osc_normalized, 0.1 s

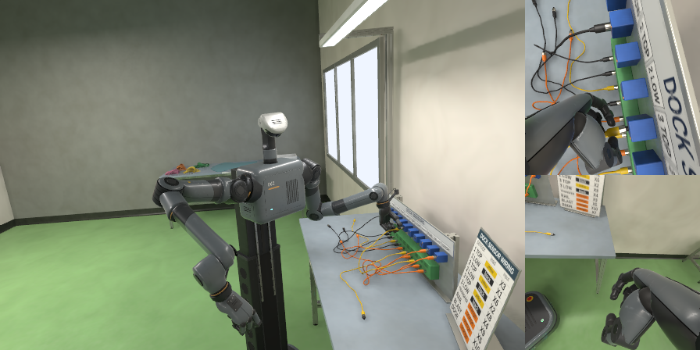R 424 -450 194, -38 17 -91, 89 34 -31, 12, tips 18 26 107, 26 66 109, 6 44 75, -13 40 67. L 353 538 166, 78 -4 -63, 61 -20 77, 7, tips 17 -30 108, 25 -63 109, 6 -44 75, -13 -40 67. Base. Camera 1197 -892 849, -79 58 -22, 60 79 -9

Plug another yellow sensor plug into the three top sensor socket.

[0.000, 0.000, 0.000, 0.000, 0.000, 0.000, 0.74, 0.000, 0.000, 0.000, 0.000, 0.000, 0.000, 0.000, 0.000, 0.000, 0.000, 0.000, 0.000, 0.000, 0.000, 0.000, 0.000, 0.000, 0.000, 0.91, 0.000, -0.012, 0.000, 0.000, 0.015, 0.000, 0.000, 0.000, 0.000, 0.000, 0.000, 0.000, 0.000, 0.000, 0.000]
